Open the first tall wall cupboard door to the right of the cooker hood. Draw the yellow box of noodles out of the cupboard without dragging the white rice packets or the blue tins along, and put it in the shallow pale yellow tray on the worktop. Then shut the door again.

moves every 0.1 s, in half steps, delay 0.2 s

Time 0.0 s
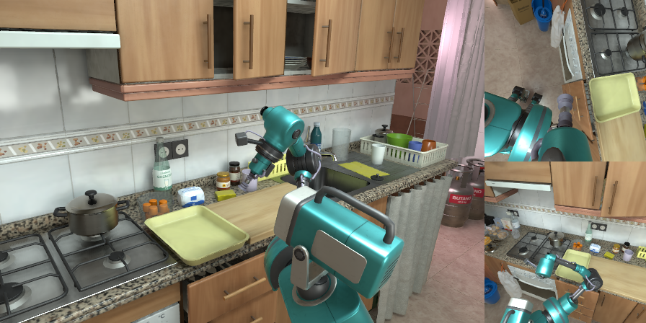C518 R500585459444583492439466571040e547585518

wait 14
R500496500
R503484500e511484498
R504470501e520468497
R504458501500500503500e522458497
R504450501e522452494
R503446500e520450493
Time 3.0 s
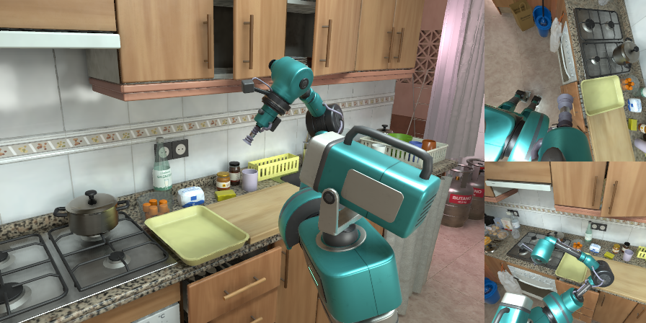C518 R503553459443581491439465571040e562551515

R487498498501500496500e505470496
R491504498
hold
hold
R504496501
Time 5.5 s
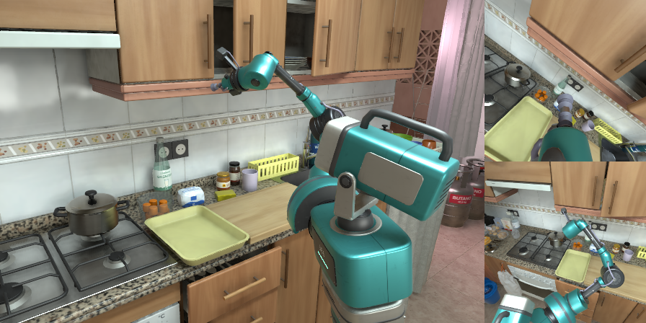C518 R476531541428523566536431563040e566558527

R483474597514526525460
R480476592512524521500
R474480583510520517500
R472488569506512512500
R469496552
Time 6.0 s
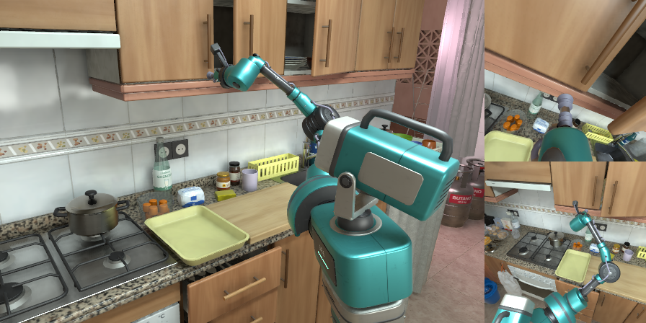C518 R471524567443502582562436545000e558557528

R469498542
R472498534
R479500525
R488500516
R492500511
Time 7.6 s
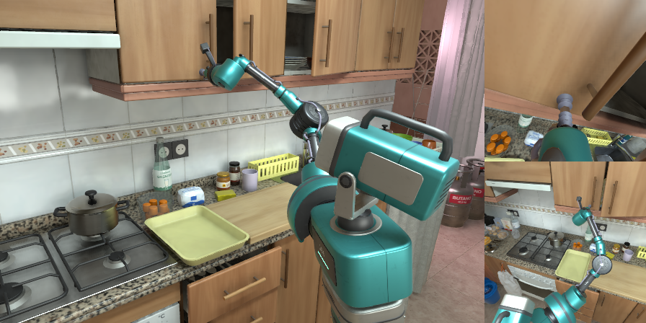C518 R466524574451499587568437538000e552554525

R521500441501520498500
R518500441500520497500e499474474
R514500443498520499500e492484484
R511500441500518500500e485486487
R508500442500518500500e482486487
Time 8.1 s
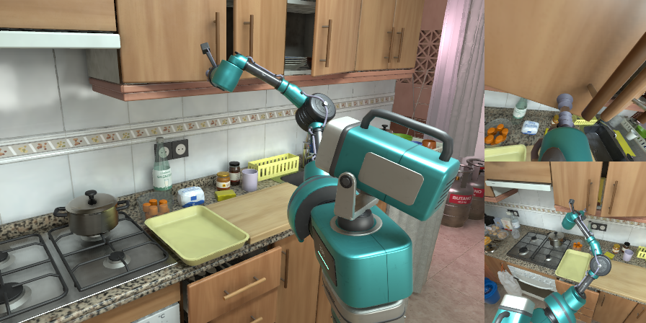C518 R473524560469500595573437524000e553547519

R506500452500516500500e482486484
R503500465500512500500e487486483
R500500480
hold
hold
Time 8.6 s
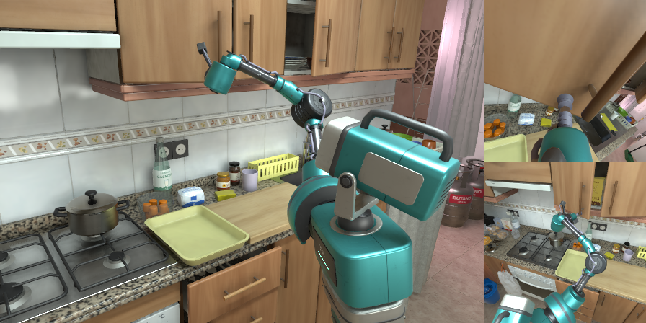C518 R476524548483500599576437513000e549544516

R497500498501500498530
hold
hold
hold
R502500497500498500500
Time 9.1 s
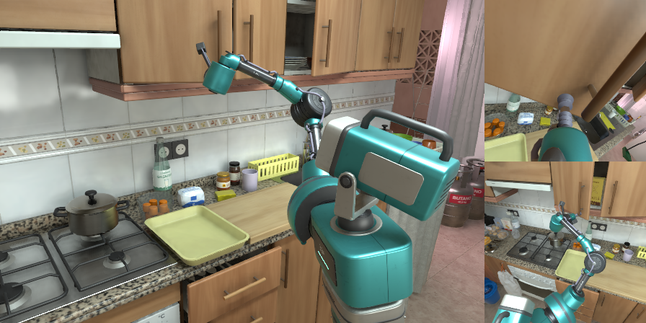C518 R476524547484500599576436513040e549544515

R508506489502492501500
R516512482502486501500
R531510485502478501500
R544506495503472500500
R551504505504466501500
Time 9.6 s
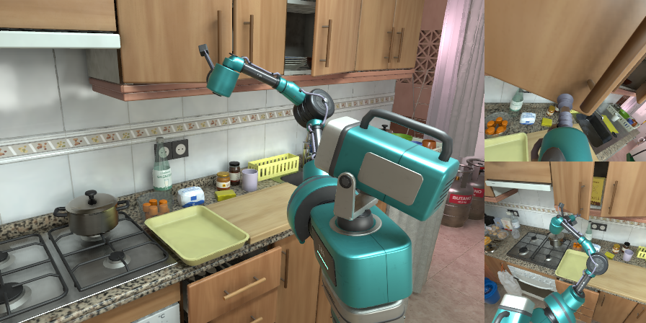C518 R478525544476499597575437518040e556547519

R553502512503464502500
R555502513502464501500
R558500513502462501500
R555500513502462501500
R550498517502464501500
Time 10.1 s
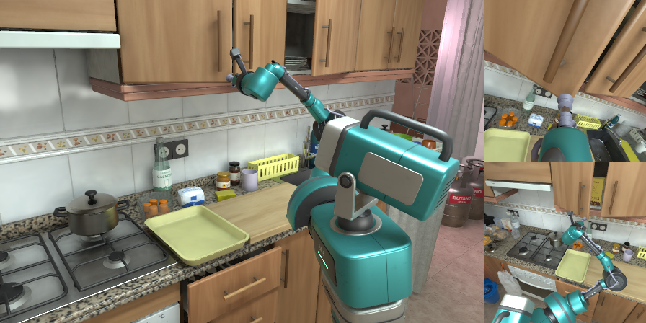C518 R493526546445495583566437540040e573570532

R527494525502466501500
R502490534500466503500
R476486542502468504500
R458482546503470502500
R450486545502474501500
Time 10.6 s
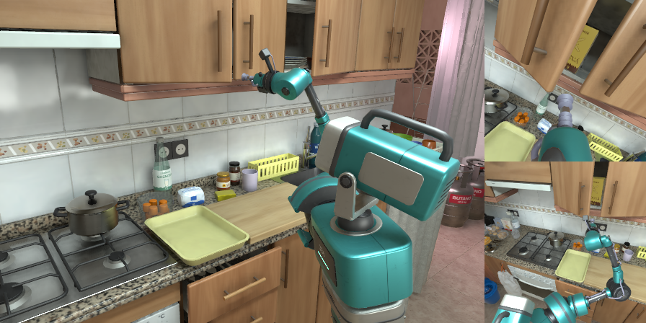C518 R500525553420492559550437559040e572587538

R450490535500480500500
R459494515500486500500
R472496494502490501500
R487498478502494501500
R495500469500496500500
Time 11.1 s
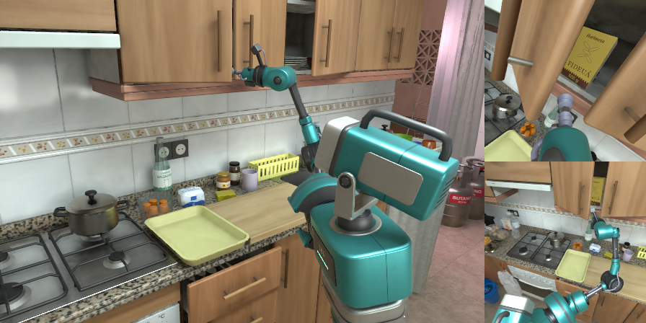C518 R487522561410491542537437568040e561588540

R498498459500494500500
R500498450500492500500
R499498440500492500500
R498498432500490500500e498494499
R496498425500488500500
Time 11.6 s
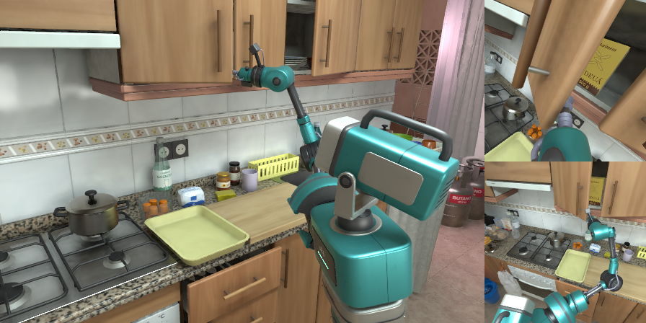C518 R486521550407491536533436570040e562587540

R490498418500486500500
R487498413500484500500
R484498411500484500500
R480498413500484500500
R479500417500484500500
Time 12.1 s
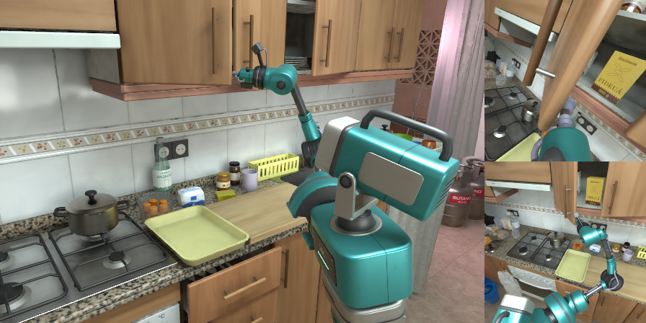C518 R485521528403491524524436573040e562581539

R479500425500484500500
R475500432500486500500
R472500440500488500500
R475500447500488500500
R476500455500490500500
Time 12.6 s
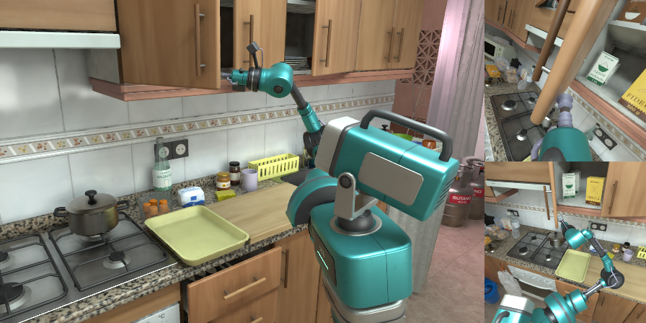C518 R478521507401491511514436576040e562571535

R478500462500492500500
R480500466500492500500
R481500471500492500500
R482500477502494501500
R485500479499496502500
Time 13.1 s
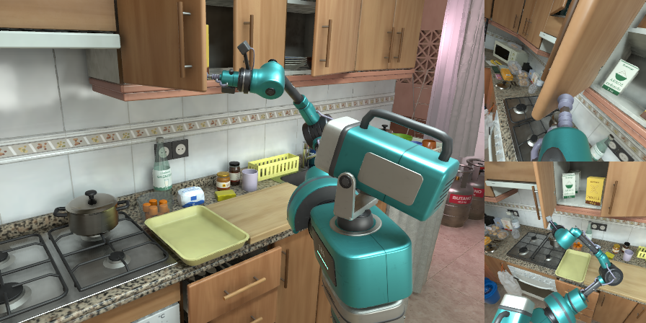C518 R472521495400492503507437577040e561564531

R487500481500496500500
R486500482500496500500
R485500484500496500500
R486500482500494500500
R487500483
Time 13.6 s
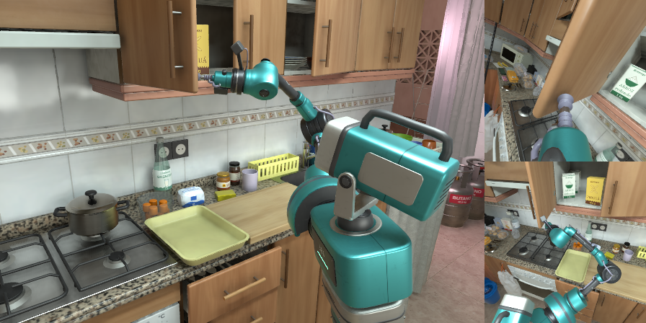C518 R468521490400491498504437577040e559560529

R489500484500496500500
R494500491
R497500498
hold
hold
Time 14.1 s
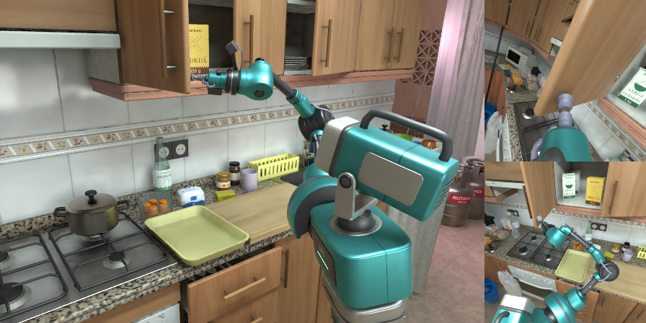C518 R465520486401491495502437577040e557558528

R508498516500506503500
R517496535499512502500
R521492553499518502500
R519490571498526503500
R510490584496530502500
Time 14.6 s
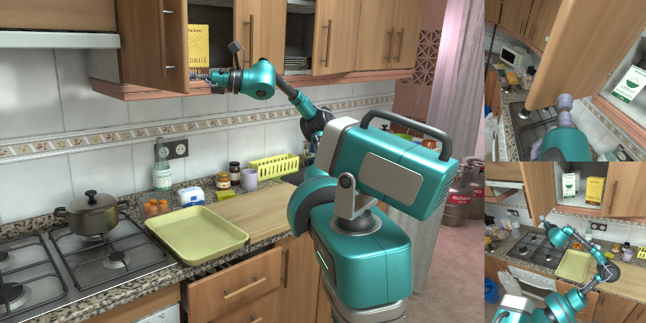C518 R468519493401490503509437577040e560560529

R500490592494532501500
R493490597493534502500
R493490597493536502500
R492490596493536502500
R492490596493534502500
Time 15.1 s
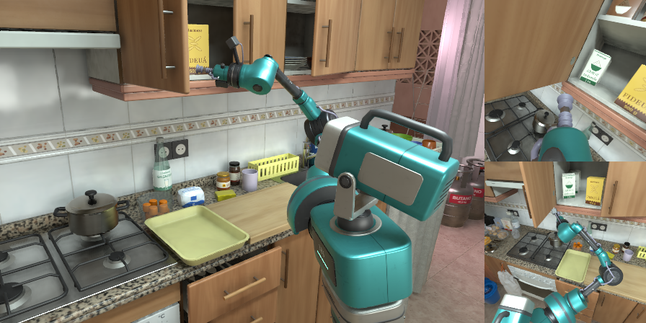C518 R468517519407489534534441574040e563561529

R493490597493534502500
R494490595493534502500
R494492595495536504500
R494492595495536504500
R496490594494534505500
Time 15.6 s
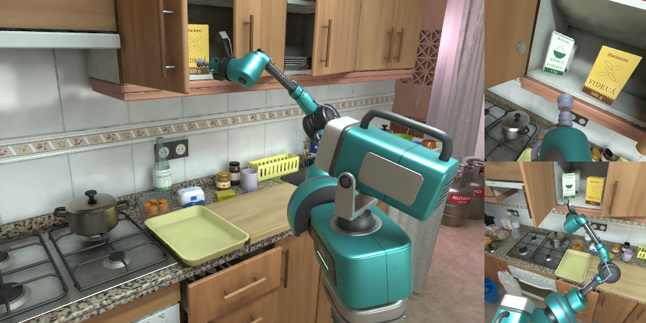C518 R466514546423490563558447562040e560556526

R495490591494534505500
R496492584495530504500
R497494572495526504500
R498494553498520503500
R498496533499512502500
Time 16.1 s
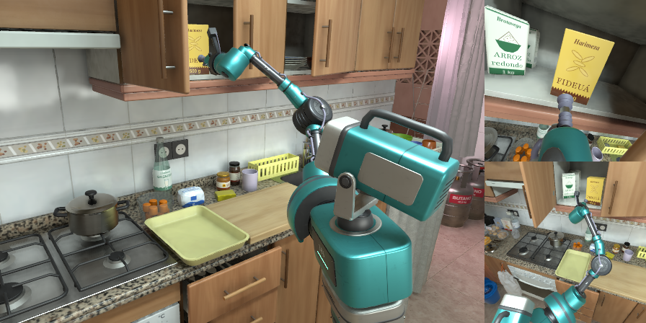C518 R465512570446492584576453545040e550551522

R498498516499506502500
R499500504500502500500
hold
hold
R492500514499502504460
R483500533498506506500
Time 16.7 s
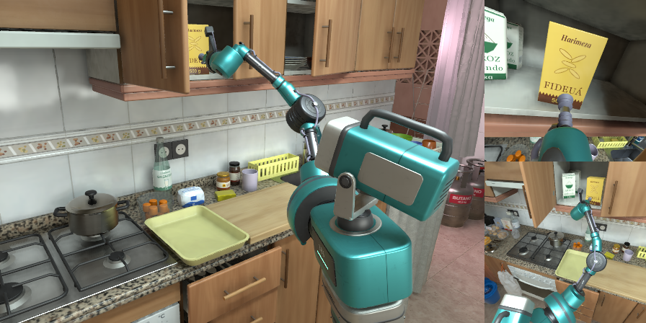C518 R465511575451492587579453540040e547549521

R476500542497506508500
R475498544498506509500
R480498540498506509500
R482498534500506507500
R487498525
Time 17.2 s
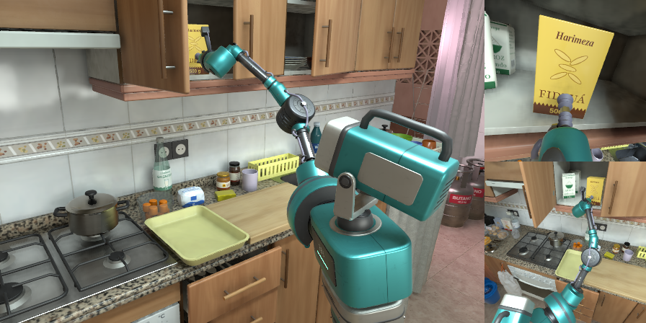C518 R460511584456491589584460537000e535550519

R493500517
R496500512
R495502514
hold
hold
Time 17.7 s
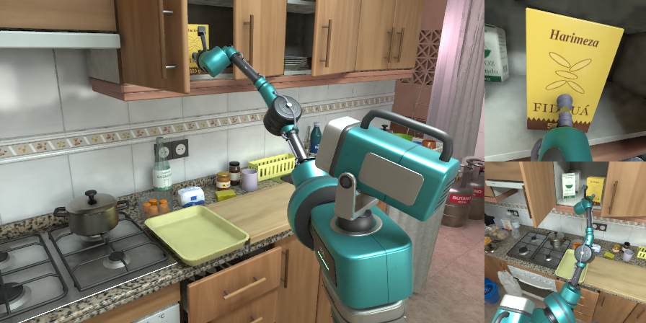C518 R457510589458490590585462536000e528551517

hold
R500500500
R506494489
R513486475500500500500
R521480458498498499500
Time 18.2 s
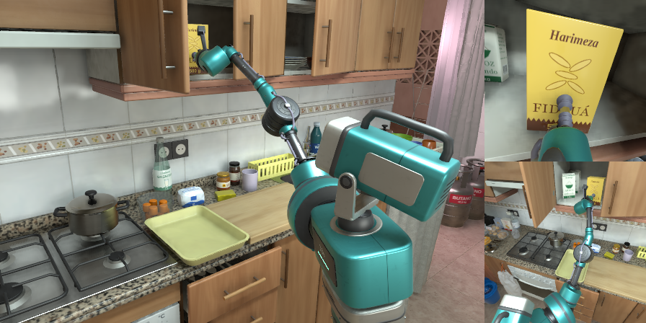C518 R457510589458490590585462536000e529550517

R526480445494494498500
R527486436492488497500
R531492428495482496500e569502518
R535502422494478495500e569512524
R536526424488482493500
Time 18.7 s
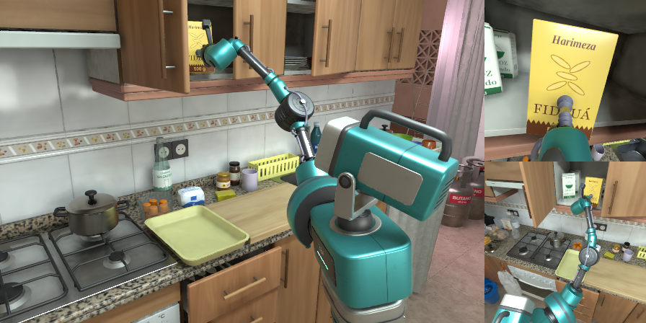C518 R463507576452496587582462543000e544548519

R530556433481490489500
R523576445476494485500
R516590457475498484500
R508598469474500481500
R498600476474498478500
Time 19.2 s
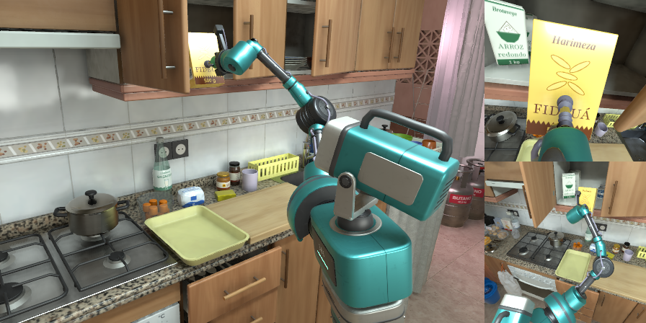C518 R472521557442515580572463559000e557553524

R491602481472498477500
R489604484472498477500
R489602487472500477500
R489602487474500478500e481534523
R491602486474498478500
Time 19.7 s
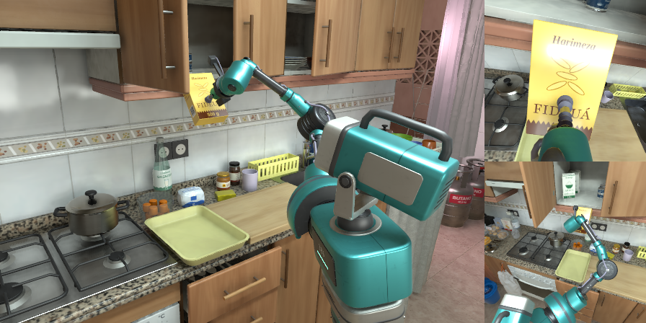C518 R471549552449548571563465569000e556559529

R489602487474498478500
R492600487474498478500
R492600487473498480500
R494600488473500480500
R494600488473500480500
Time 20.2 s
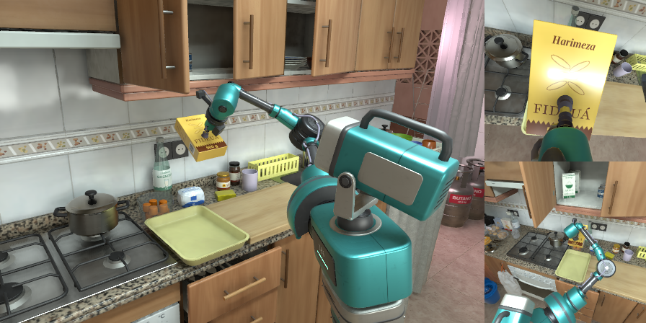C518 R468579548461575554555472578000e550570535

R494600488473500480500
R496602489473500480500
R497602490474500481500
R497600490473500483500
R497598490473500483500
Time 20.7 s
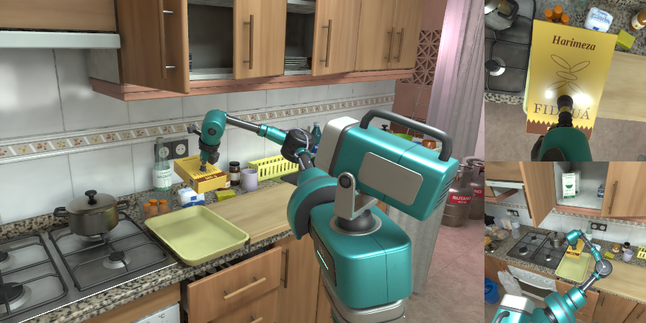C518 R466608545478593531551484585000e543582539

R497596490476500482500
R498588493481500486500
R499582494486502489500
R501574496490500493500
R500568497494500495500
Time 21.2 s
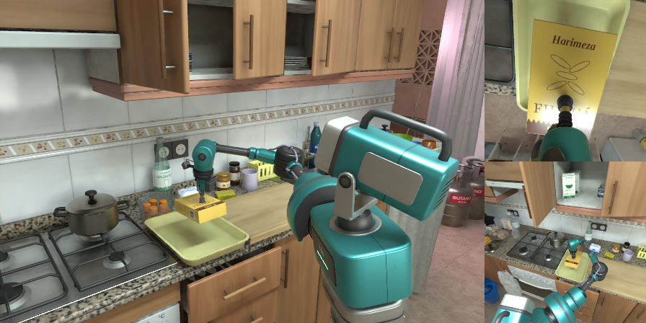C518 R465636543494600508550496587000e537597540

R500562500497500498500
R500558500497500498500
R500542500
R500526500
R500518500
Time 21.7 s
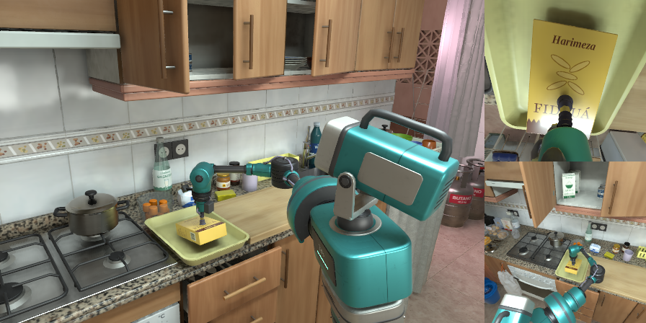C518 R465655543499600502550499587000e536604540

R500514500
R500510500
hold
hold
R500502500498500499530
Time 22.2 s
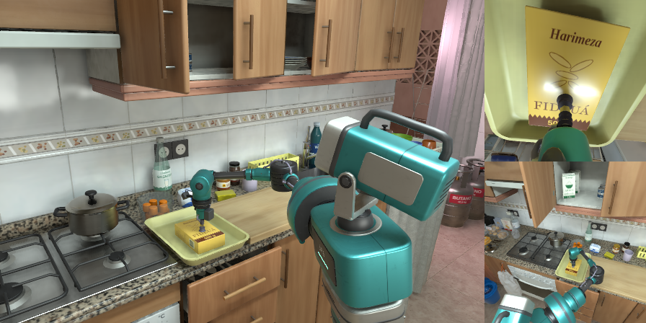C518 R465659543498600503549498587000e535605540

hold
hold
hold
hold
hold
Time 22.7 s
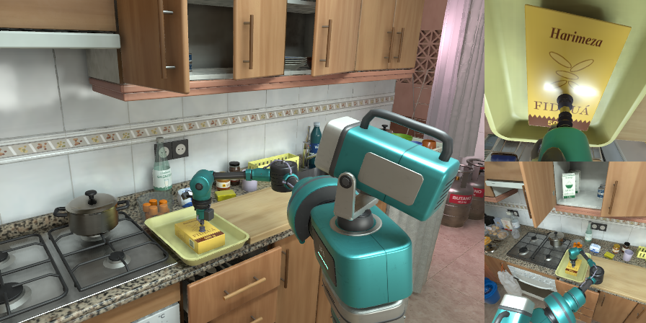C518 R465659543499600502549499587040e535605540

R500498500
R500482500
R501462498
R499438492502498504500
R497420483503496510500
R498412469505494516500e526426499
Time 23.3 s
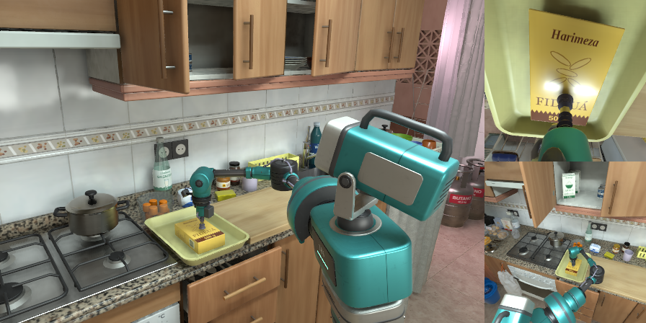C518 R465653543498600502549499587040e536601540

R498408456508494523500e530428497
R495408449510492527500
R495410446511490528500
R495408446513490529500
R494410444512490531500
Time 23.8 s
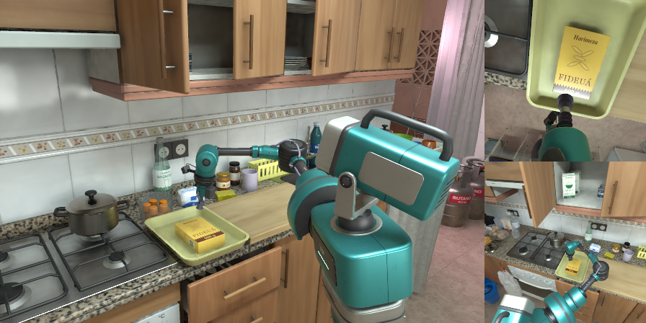C518 R464628532478597510543501590040e544583539

R496410445510488530500
R496410445510488530500
R499410444510490530500
R500412443510490530500
R500412443509488532500
